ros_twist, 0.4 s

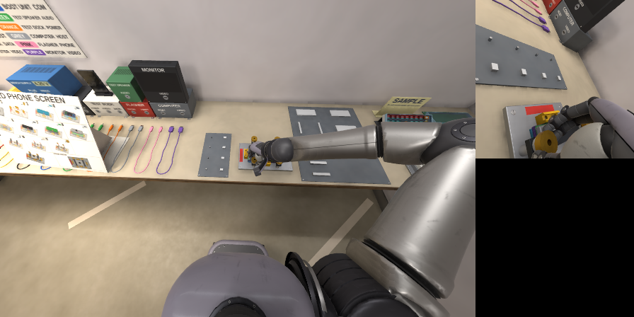R 454 -52 60, 0 0 -100, 83 55 0, 19, tips 13 23 104, 20 55 105, 6 55 105, -8 34 51. Base. Head 2 58. Camera 120 1 597, 53 2 -85, 4 -100 0

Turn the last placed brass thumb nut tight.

twist: {linear: {x: -0.001, y: 0.002, z: 0.001}, angular: {x: 0.00, y: 0.00, z: -1.11}}
gripper: {position: 0.004}
thumb: {thumb_x: 0.000, thumb_y: -0.003, thumb_z: 0.001}
index: {index_x: 0.000, index_y: 0.000, index_z: 0.000}
middle: {middle_x: 0.000, middle_y: 0.000, middle_z: 0.000}
ring: {ring_x: 0.000, ring_y: 0.003, ring_z: -0.006}
cmd_vel: {linear: {x: 0.000, y: 0.000}, angular: {z: 0.000}}
head: {pan: 0.00, tilt: 0.00}
